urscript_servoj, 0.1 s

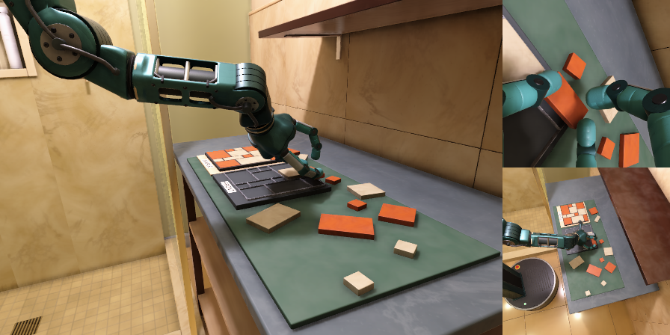R joints 20 17 64 44 -66 17, 617 -93 72, 80 -10 -59, 19 -89 41, 34, tips 0 -33 152, 8 4 145, -30 17 153. Torso joints 812. Base. Camera 212 -599 271, 43 85 -31, 89 -46 -5
servoj([0.3494, 0.3000, 1.1190, 0.7707, -1.1583, 0.2999])
rq_move(196)
set_thumb([0.000, -0.033, 0.152])
set_index([0.008, 0.004, 0.145])
set_middle([-0.030, 0.017, 0.153])
set_torso([0.812])
set_base([0.000, 0.000, 0.0000])

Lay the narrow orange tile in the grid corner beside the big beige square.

servoj([0.3480, 0.3038, 1.1120, 0.7689, -1.1569, 0.3089])
rq_move(222)
set_thumb([0.000, -0.013, 0.145])
set_middle([-0.005, 0.003, 0.142])
